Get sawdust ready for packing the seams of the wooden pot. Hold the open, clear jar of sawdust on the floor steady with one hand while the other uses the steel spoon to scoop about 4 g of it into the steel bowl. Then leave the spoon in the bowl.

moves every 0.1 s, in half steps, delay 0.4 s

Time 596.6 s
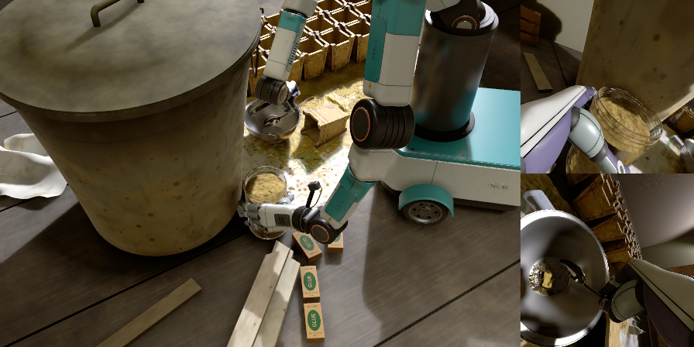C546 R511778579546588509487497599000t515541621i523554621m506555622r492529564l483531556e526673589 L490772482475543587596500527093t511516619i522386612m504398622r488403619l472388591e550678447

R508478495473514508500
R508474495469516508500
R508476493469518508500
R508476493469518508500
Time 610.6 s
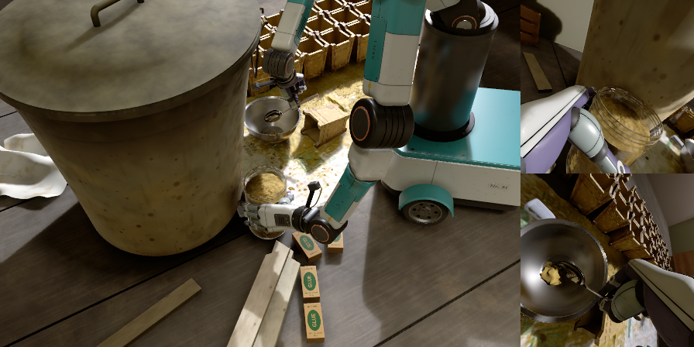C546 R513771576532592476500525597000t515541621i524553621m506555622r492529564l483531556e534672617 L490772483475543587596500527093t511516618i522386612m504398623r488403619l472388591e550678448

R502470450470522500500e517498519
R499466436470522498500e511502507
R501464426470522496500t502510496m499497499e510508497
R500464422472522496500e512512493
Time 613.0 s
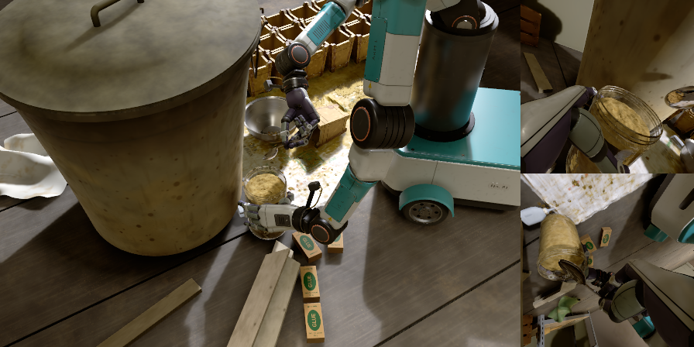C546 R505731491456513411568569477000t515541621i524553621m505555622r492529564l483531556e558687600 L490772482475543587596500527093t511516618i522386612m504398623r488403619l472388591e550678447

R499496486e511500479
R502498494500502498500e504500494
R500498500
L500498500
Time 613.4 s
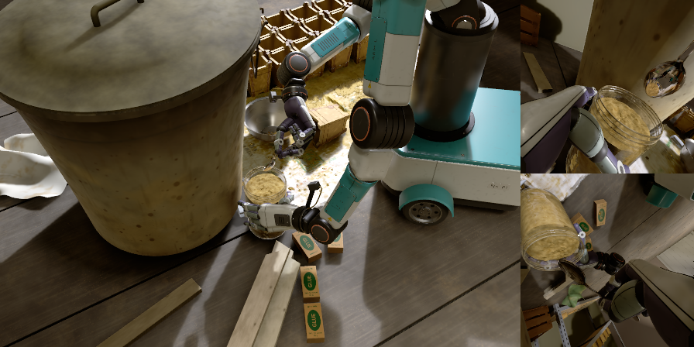C546 R501729481444512418571557460000t515541621i524553621m506555622r492529564l483531556e569690582 L490772483475543587596500527093t511516618i522386612m504398623r488403619l472388591e550678448

hold
hold
hold
hold
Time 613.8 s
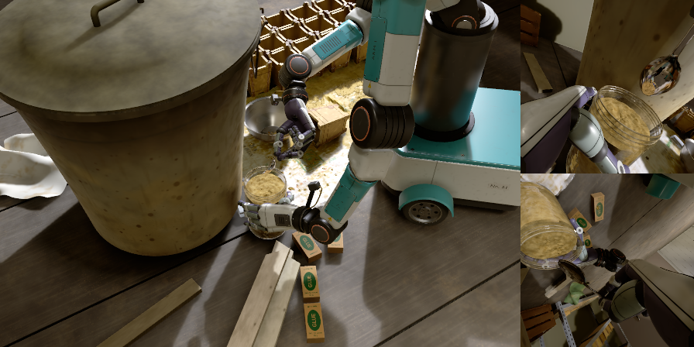C546 R501728479442512419572555457000t515541621i524553621m506555622r492529564l483531556e570690580 L490772482475543587596500527093t511516619i522386612m504398623r488403619l472388591e550678448

hold
R496510502496498494500e484498507
R492524505491498487500e465496513
R486538507488496479500e452492507
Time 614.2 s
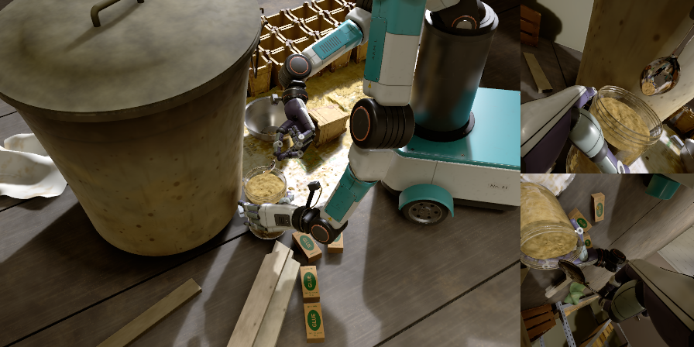C546 R501728479442512419572555457000t515541621i524553621m506555622r492529564l483531556e570690580 L490772482475543587596500527093t511516618i522386612m504398623r488403619l472388591e550678447

R485546509486494473500e448490496
R485550509486496475500e449488486
R488552507489498481500e452486479
R492548505491500487500e458484475
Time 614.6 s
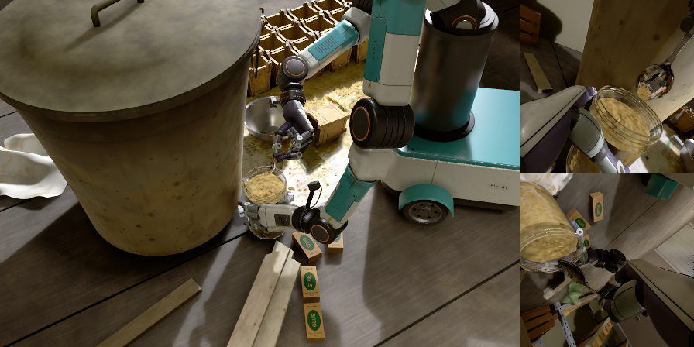C546 R500730480443512418574552457000t515541621i524553621m506555622r492529564l483531556e566690581 L490772483475543587596500527093t511516618i522386612m504398623r488403619l472388591e550678448

R496546504495500492500e464484473 L500500500
R502536502498498498500e472486474
R506526500498496504500e479490482
R514512499501490516500e490498501
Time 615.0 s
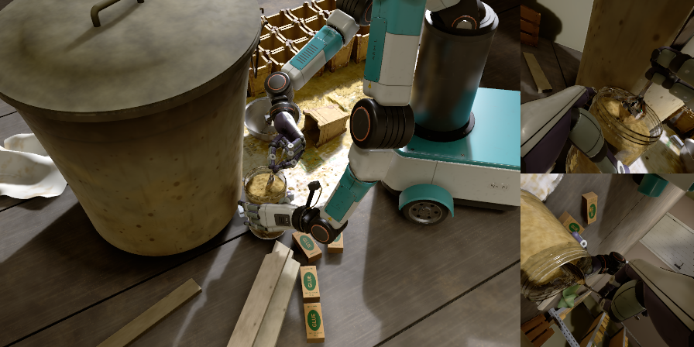C546 R497742481448514415583532454000t515541621i524553621m506555623r492529564l483531556e555687578 L490772483475543587596500527093t511516618i522386612m504398623r488403619l472388591e550678447

R522502498504486526500e499504518
R524500498506484530500e500502524
R522502496508482529500e493500521
R516502497508482529500e487498519
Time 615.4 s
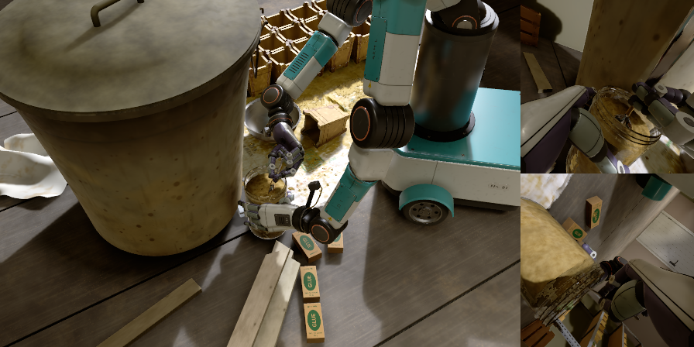C546 R497750482449512415584528454000t515541621i524553621m506555623r492529564l483531556e549684573 L490772483475543587596500527093t511516618i522386612m504398623r488403619l472388591e550678448

R510502497508482531500e485496519
R508502499510486531500e489498521
R510502501510488531500
R510502503510488533500t501510496i498493498
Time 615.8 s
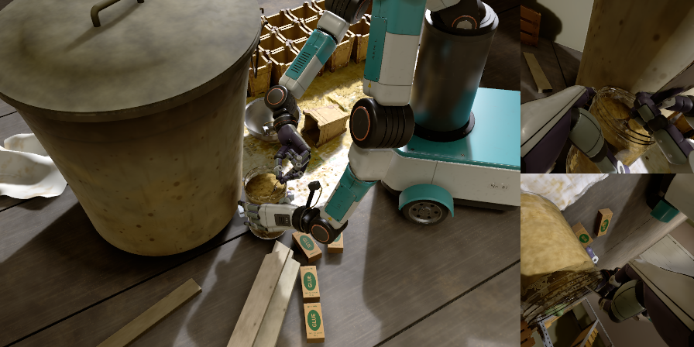C546 R502751481457506410582545464000t515541621i524553621m506555623r492529564l483531556e548684577 L490772483475543587596500527093t511516618i522386612m504398623r488403619l472388591e550678448

R510502503510490533500
R508502503508490533500
R508504503508490533500
R508504503508490533500
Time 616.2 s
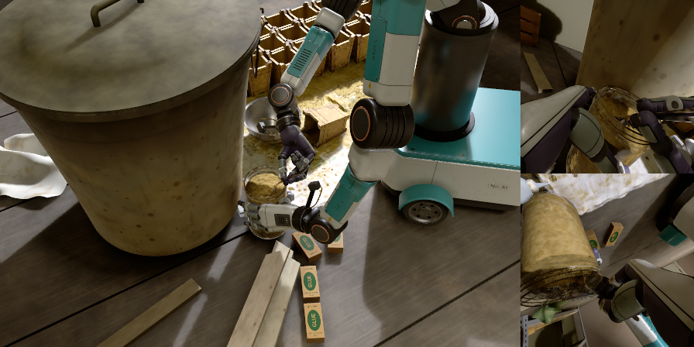C546 R505751481468504405570568479000t515541621i524553621m506555623r492529564l483531556e546684582 L490772483475543587596500527093t511516618i522386612m504398623r488403619l472388591e550678447

R506504506508490533500
R504504506508490533500
R504504504507492536500e497498514
R504506506507492536500
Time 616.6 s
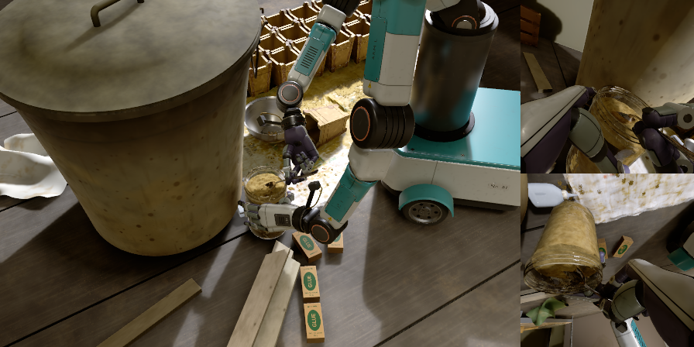C546 R507752481475503403551585490000t515541621i524553621m505555623r492529564l483531556e547684586 L490772483475543587596500527093t511516618i522386612m504398623r488403619l472388591e550678448

R504504506506494534500
R504494502504496532500
R504486500504496528500
R500480500502498522500
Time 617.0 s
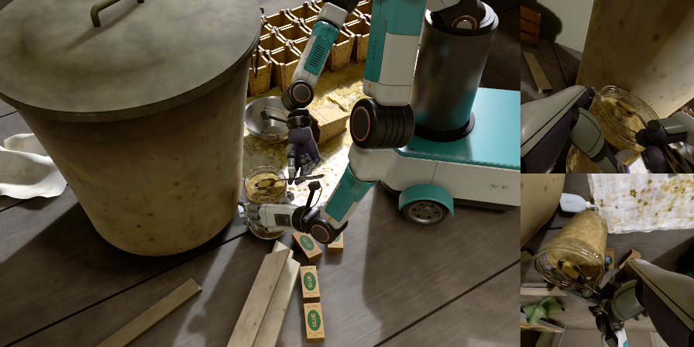C546 R508753482481503402528596498000t515541621i524553621m505555622r492529564l483531556e546684589 L490772483475543587596500527093t511516618i522386612m504398623r488403619l472388591e550678448

R498480500501500514500
R498488502501502508500
hold
hold
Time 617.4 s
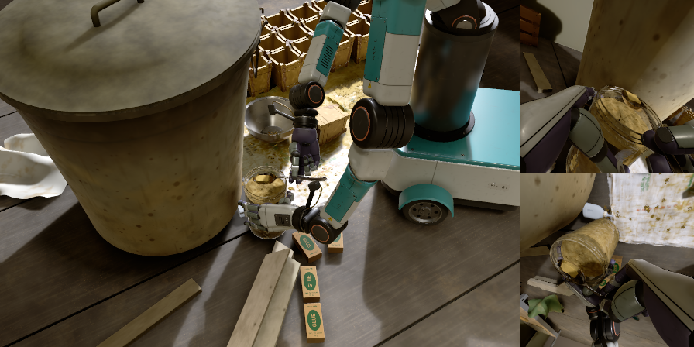C546 R509752483485503401504600503000t515541621i524553621m505555622r492529564l483531556e549685592 L490772483475543587596500527093t511516618i522386612m504398623r488403619l472388591e550678448

hold
hold
hold
hold
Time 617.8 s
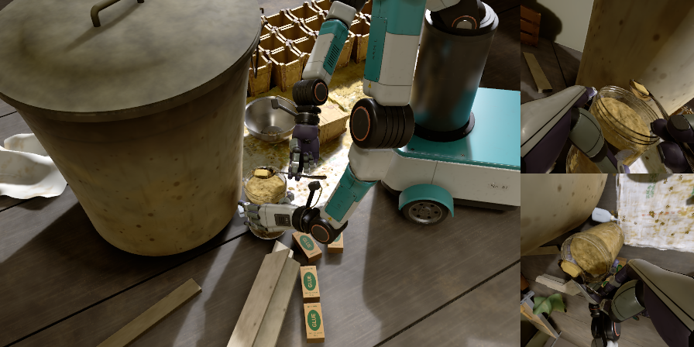C546 R509750483484503401497600503000t515541621i524553621m505555623r492529564l483531556e552686593 L490772483475543587596500527093t511516618i522386612m504398623r488403619l472388591e550678448

hold
R503498520504498500500m500496498
R505498544506498498500e503498542
R509500566510498497500e504494560
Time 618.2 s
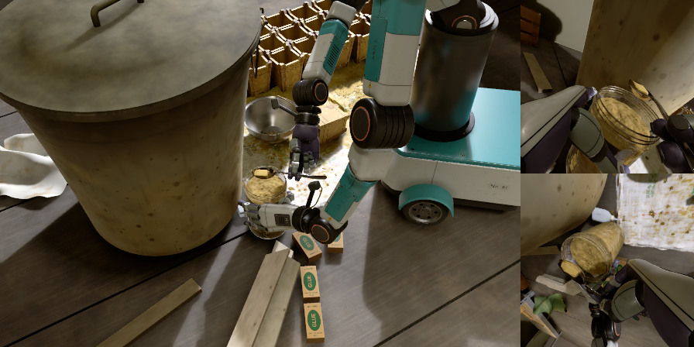C546 R509750483484503401497600503000t515541621i524553621m505555622r492529564l483531556e552686593 L490772483475543587596500527093t511516618i522386612m504398623r488403619l472388591e550678448

R510500578512498497500
R510502583512498495500
R508504584512496495500
R506506584512496495500e497478564
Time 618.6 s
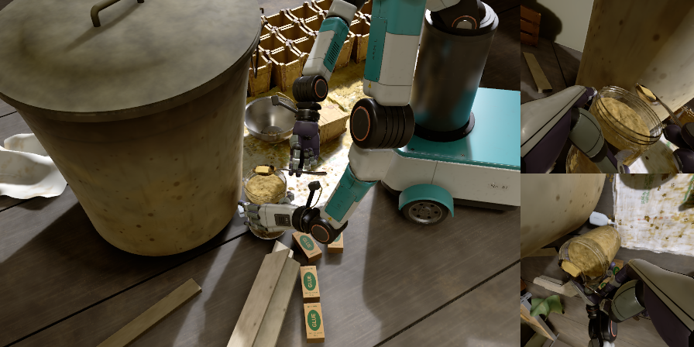C546 R510750488485505401497600506000t515541621i524553621m506555622r492529564l483531556e553686597 L490772483475543587596500527093t511516618i522386612m504398623r488403619l472388591e550678448

R506510586514496495500e494476563
R506512586514496495500e496476558
R506512582512496495500e498474552
R504514582514496495500e497474548
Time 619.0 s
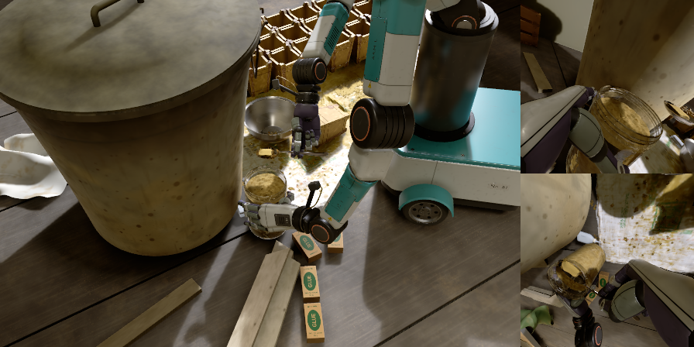C546 R512751504486514402500599514000t515541621i524553621m506555622r492529564l483531556e555684612 L490772483475543587596500527093t511516618i522386612m504398623r488403619l472388591e550678448

R502516584514496495500e495474544
R502520582514496493500
R500520582514496493500
R500522580514496493500
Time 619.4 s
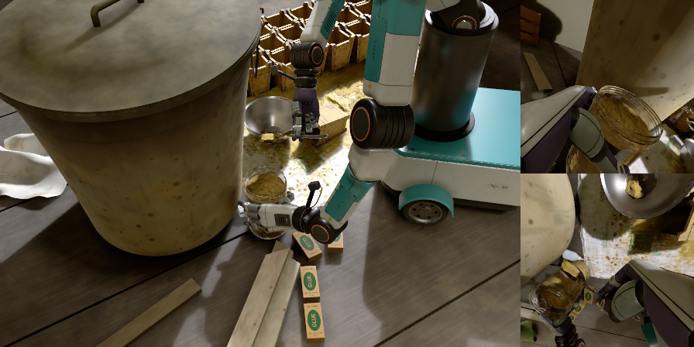C546 R513754525491525404504597525000t515541621i524553621m506555622r492529564l483531556e554678625 L490772483475543587596500527093t511516618i522386612m504398623r488403619l472388591e550678447

R500522580514494493500
R500524582514494495500e492476527
R500524582516496495500
R497522576520494493500
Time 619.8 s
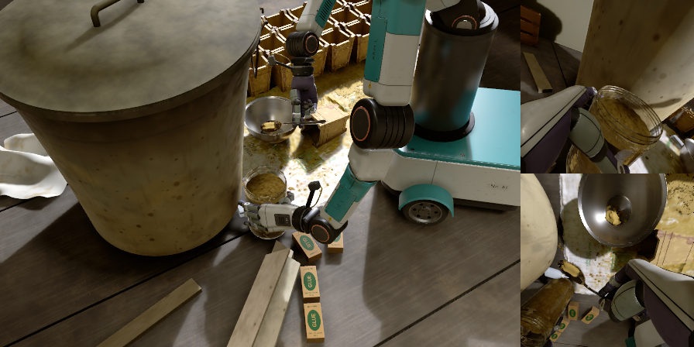C546 R514759543495536407508593535000t515541621i524553621m506555622r492529564l483531556e554673634 L490772483475543587596500527093t511516618i522386612m504398623r488403619l472388591e550678447

R499520568522492492500
R497516546528490492500
R498512524531488492500
R495508510533488492500
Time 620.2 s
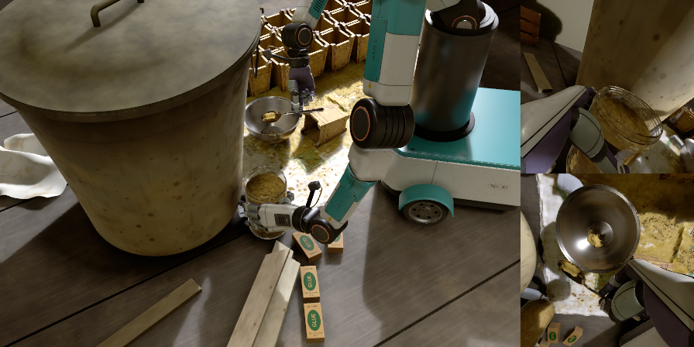C546 R514764561500546411510588546000t515541621i524553621m506555622r492529564l483531556e553668640 L490772483475543587596500527093t511516618i522386612m504398623r488403619l472388591e550678448

R496506504533488492500e458502471
R494506500534486494500
R494506502534486494500
R496506502531488492500
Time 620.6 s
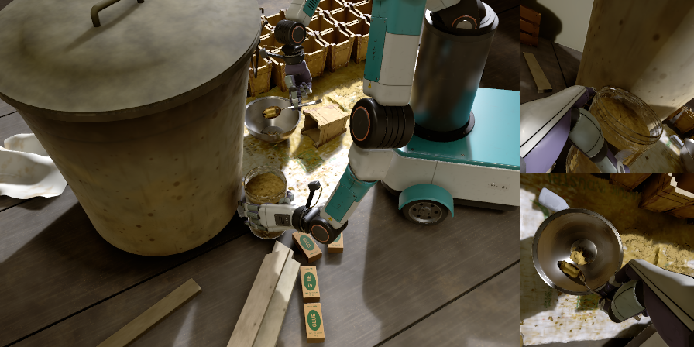C546 R514768572508560420512579560000t515541621i524553621m506555622r492529564l483531556e549666640 L490772483475543587596500527093t511516618i522386612m504398623r488403619l472388591e550678448

R496506502531488492500
R498508500534486494500
R496508500534486494500
R496508500533488492500e467508436
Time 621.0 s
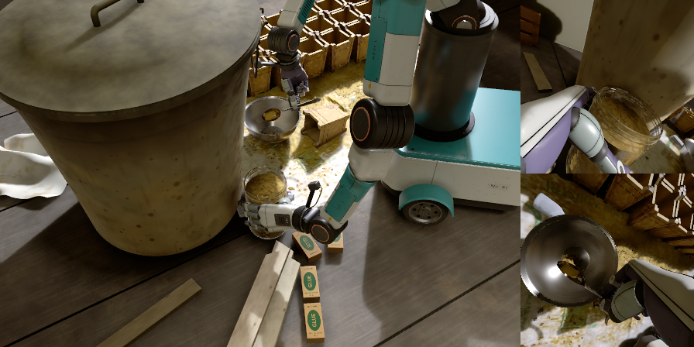C546 R513771574520579442509558581000t515541621i524553621m506555622r492529564l483531556e541668632 L490772483475543587596500527093t511516618i522386612m504398623r488403619l472388591e550678447

R496508502533488492500
R496508502532488494500
R498510500532486494500
R498510500533486492500
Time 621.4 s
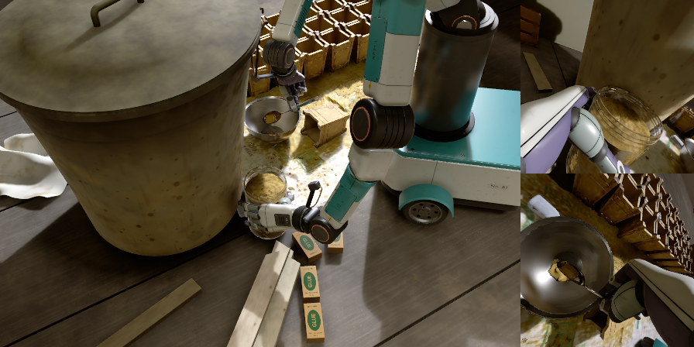C546 R513773576530589465503536593000t515541621i524553621m506555622r492529564l483531556e534670621 L490772483475543587596500527093t511516618i522386612m504398623r488403619l472388591e550678447

R496510500533488492500
R496508500530488494500
R498508500526490496500
R498506500518492497500
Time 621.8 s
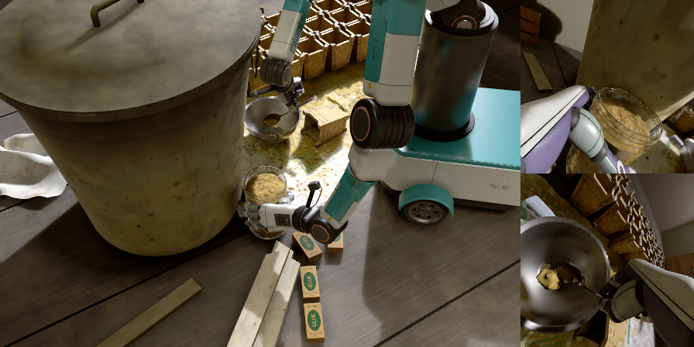C546 R512775577537592491495512599000t515541621i524553621m506555622r492529564l483531556e529672606 L490772483475543587596500527093t511516618i522386612m504398623r488403619l472388591e550678447

R500502500512494497500
hold
hold
hold
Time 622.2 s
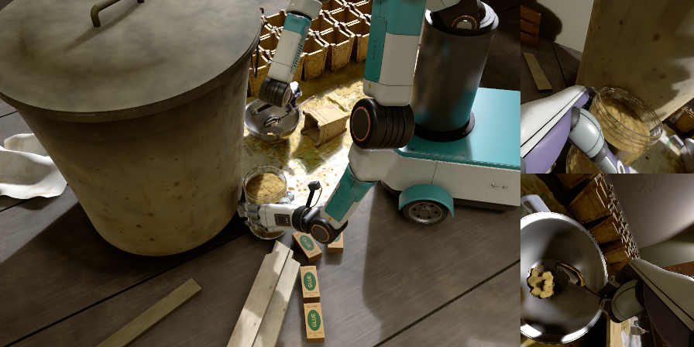C546 R511777578542589515486490599000t515541621i524553621m506555622r492529564l483531556e530675587 L490772483475543587596500527093t511516618i522386612m504398623r488403619l472388591e550678447

hold
R502496500494504502500
R504490498486508505500
R504482498478512506500e494494583
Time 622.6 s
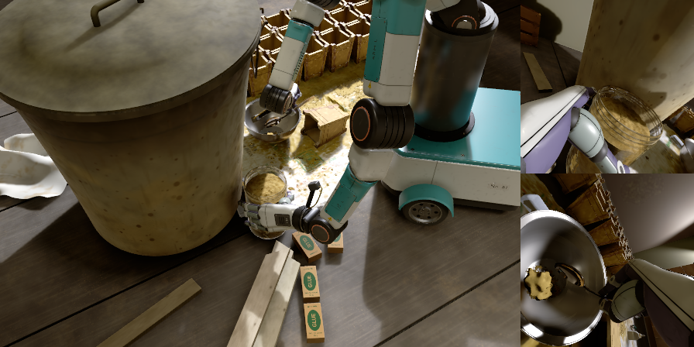C546 R511778579543588521484485597000t515541621i524553621m506555622r492529564l483531556e531676581 L490772483475543587596500527093t511516618i522386612m504398623r488403619l472388591e550678447

R504478496472514508500
R506476496471516508500
R508476493471516508500
R508476493469516508500
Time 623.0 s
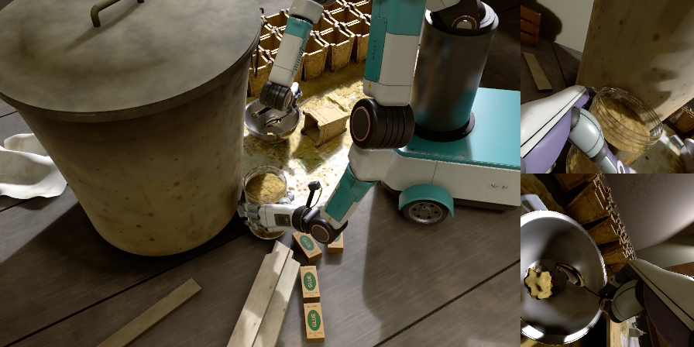C546 R512777578542590515487489599000t515541621i524553621m506555622r492529564l483531556e530676588 L490772483475543587596500527093t511516618i522386612m504398623r488403619l472388591e550678447

R508478495469516508500
R508478495469516508500
R507478491468516506500t503510496m500495498e523486565
R507476483468518506500e522486553
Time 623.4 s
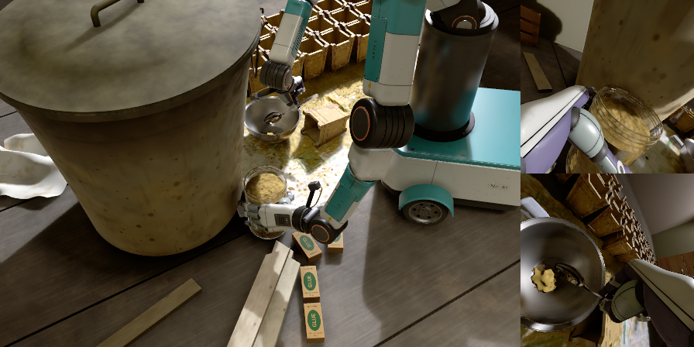C546 R513773576537593495496507600000t515541621i524553621m506555622r492529564l483531556e531673607 L490772483475543587596500527093t511516618i522386612m504398623r488403619l472388591e550678448

R504472472470520504500e523490542
R503468456470520500500e520496527
R502468444470520498500e517502515
R499466434472522498500e514504505
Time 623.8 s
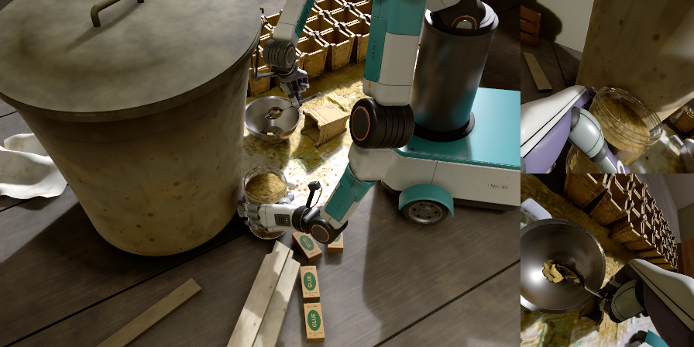C546 R514767574528589465509534594000t515541621i524553621m506555622r492529564l483531556e536671623 L490772483475543587596500527093t511516618i522386612m504398623r488403619l472388591e550678448

R499466428472522496500e512508497
R499464424472520496500e512510493
R501464422472522496500e513514491
R499464422472522496500e513514489
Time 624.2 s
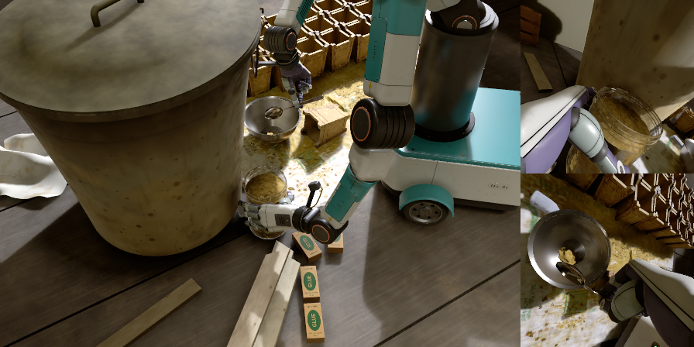C546 R515760563520579442521554581000t515541621i524553621m506555622r492529564l483531556e540670629 L490772483475543587596500527093t511516618i522386612m504398623r488403619l472388591e550678447

R500464422472520496500e515516485 L500500498
R498466422472522496500e515518481
R498468422472522494500
R496470420472522494500
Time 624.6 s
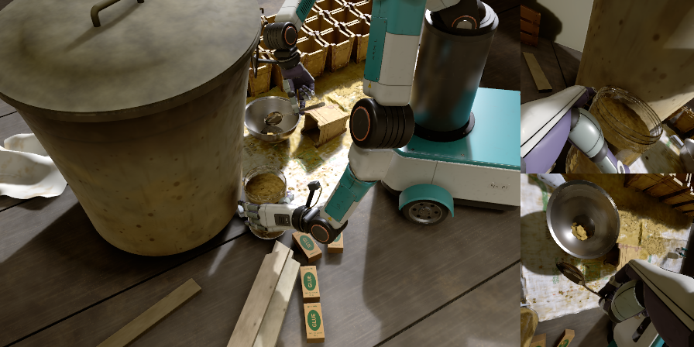C546 R514752546510564424536569563000t515541621i524553621m506555622r492529564l483531556e543672628 L490772483475543587596500527093t511516618i522386612m504398623r488403619l472388591e550678447

R494472420472524494500
R492474418473524494500 L500498500
R492476418475524492500e513522457
R490480416475524492500e511520453
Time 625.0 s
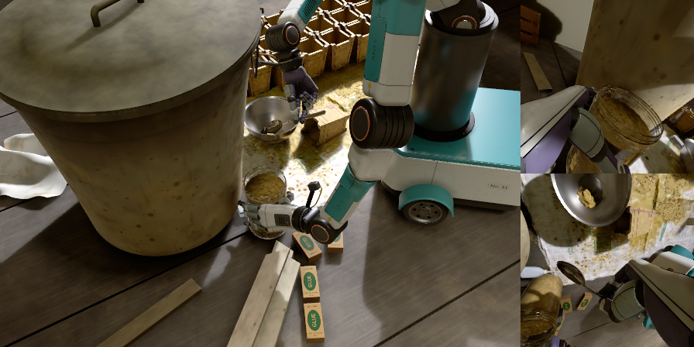C546 R513745531500549413546578543000t515541621i524553621m506555622r492529564l483531556e546676623 L490772483475543587596500527093t511516619i522386612m504398623r488403619l472388591e550678448

R488482417475524492500
R488482415475524490500
R488484415477524490500
R486488421479522489500
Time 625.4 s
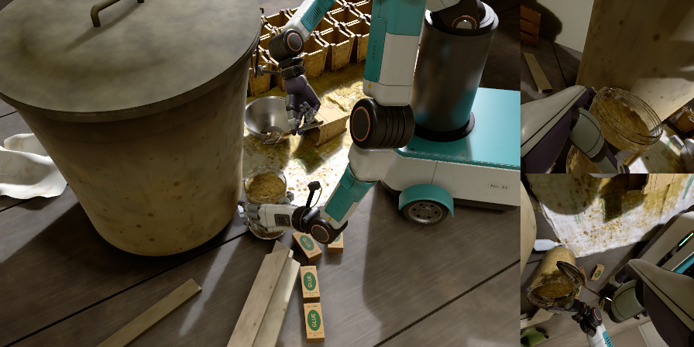C546 R511738510484528405557581515000t515541621i524553621m506555622r492529564l483531556e550681614 L490772482475543587596500527093t511516618i522386612m504398623r488403619l472388591e550678447

R489490431481520491500e512510443
R492492450487516493500e507506459
R496496468492510497500
R497498484496504498500
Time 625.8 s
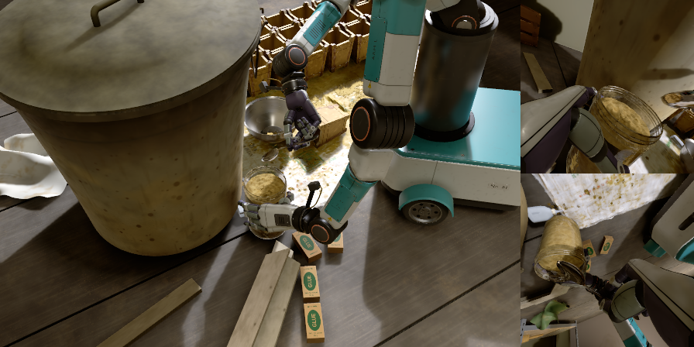C546 R508734493470514406563578492000t515541621i524553621m506555622r492529564l483531556e553686601 L490772482475543587596500527093t511516618i522386612m504398623r488403619l472388591e550678447

hold
hold
hold
R500498502500500500500
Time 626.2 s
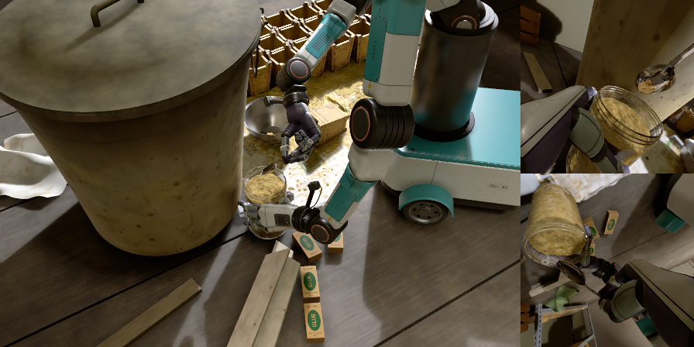C546 R505732479458504409565571473000t515541621i524553621m506555622r492529564l483531556e555688591 L490772483475543587596500527093t511516618i522386612m504398623r488403619l472388591e550678447

R500498500
hold
hold
hold
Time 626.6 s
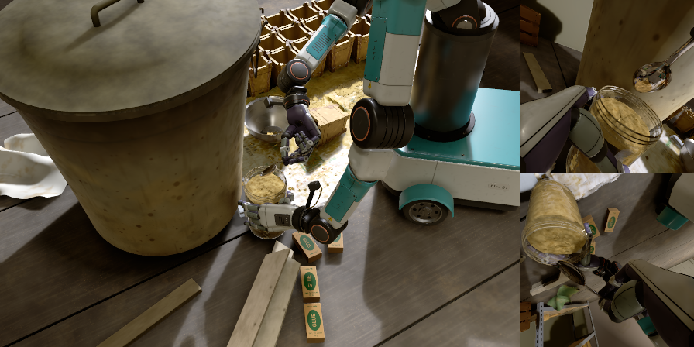C546 R505732479457504410565571473000t515541621i524553621m506555622r492529564l483531556e556688591 L490772483475543587596500527093t511516618i522386612m504398623r488403619l472388591e550678447

hold
hold
hold
hold
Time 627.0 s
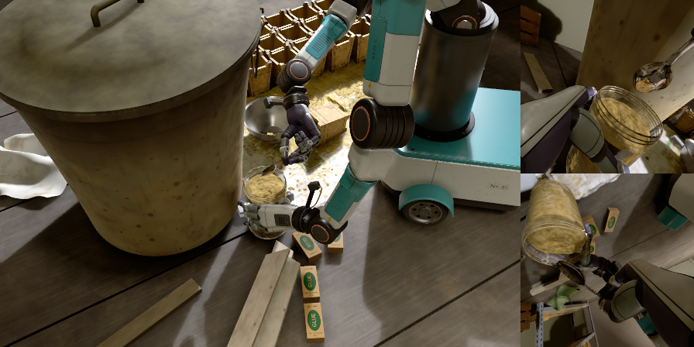C546 R505732479457504410565571473000t515541621i524553621m506555622r492529564l483531556e555688591 L490772482475543587596500527093t511516618i522386612m504398623r488403619l472388591e550678447

R500502502
R500518504498496494500
R499534508495492488500
R495544510495492486500
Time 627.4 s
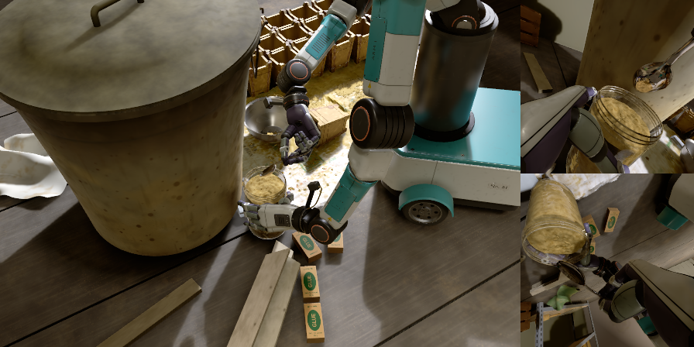C546 R505732479458504410565571473000t515541621i524553621m506555622r492529564l483531556e555688591 L490772482475543587596500527093t511516618i522386612m504398623r488403619l472388591e550678447

R495550510495492484500
R496548506495494486500e476490468
R498542502495496490500e472488472
R496538500497498492500e474488472
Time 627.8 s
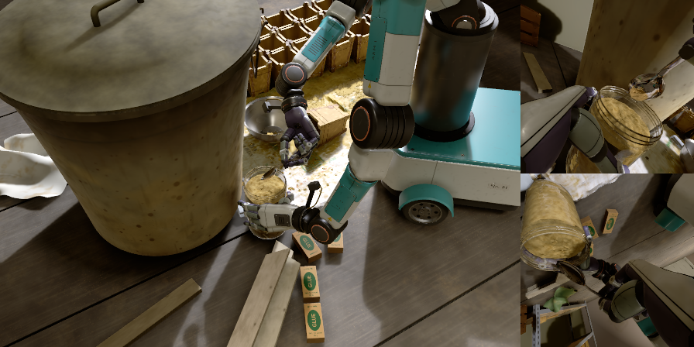C546 R505736480460504408569567473000t515541621i524553621m506555622r492529564l483531556e554687589 L490772483475543587596500527093t511516618i522386612m504398623r488403619l472388591e550678447

R498532500e478490475
R502518500505498508500e486494497
R506508502507496520500e493498519
R508502501508494526500e502504524
